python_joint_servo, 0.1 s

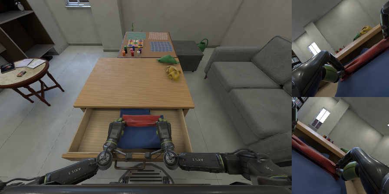R joints 25 36 -92 109 -62 -76 106, 395 -70 726, 71 11 -70, 70 7 72, 1, tips 16 36 124, 22 53 126, 4 53 127, -12 48 122, -28 50 109. L joints 1 44 -62 114 -69 -53 103, 391 132 726, 68 -12 -72, -71 11 -70, 2, tips 15 -39 124, 20 -54 126, 4 -57 127, -13 -48 122, -28 -50 109. Torso joints 371. Base. Head 0 50. Camera 97 0 1335, 64 0 -77, 0 -100 0
right.servo_j([0.437, 0.624, -1.607, 1.906, -1.074, -1.321, 1.853])
right.gripper.move(0.001)
right.move_thumb(0.016, 0.036, 0.124)
right.move_index(0.022, 0.053, 0.126)
right.move_middle(0.004, 0.053, 0.127)
right.move_ring(-0.012, 0.048, 0.122)
right.move_little(-0.028, 0.050, 0.109)
left.servo_j([0.019, 0.766, -1.081, 1.988, -1.208, -0.924, 1.795])
left.gripper.move(0.002)
left.move_thumb(0.015, -0.039, 0.124)
left.move_index(0.020, -0.054, 0.126)
left.move_middle(0.004, -0.057, 0.127)
left.move_ring(-0.013, -0.048, 0.122)
left.move_little(-0.028, -0.050, 0.109)
torso.move(0.371)
base.move(0.000, 0.000, 0.000)
head.move(0.000, 0.873)

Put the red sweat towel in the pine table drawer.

right.servo_j([0.440, 0.624, -1.603, 1.906, -1.069, -1.318, 1.851])
right.gripper.move(0.014)
right.move_thumb(0.015, 0.030, 0.124)
right.move_index(0.021, 0.064, 0.125)
right.move_middle(0.004, 0.065, 0.125)
right.move_ring(-0.012, 0.067, 0.123)
right.move_little(-0.029, 0.066, 0.110)
left.servo_j([0.024, 0.764, -1.078, 1.989, -1.199, -0.921, 1.787])
left.gripper.move(0.015)
left.move_thumb(0.015, -0.030, 0.124)
left.move_index(0.021, -0.066, 0.126)
left.move_middle(0.004, -0.066, 0.125)
left.move_ring(-0.013, -0.065, 0.122)
left.move_little(-0.028, -0.066, 0.110)
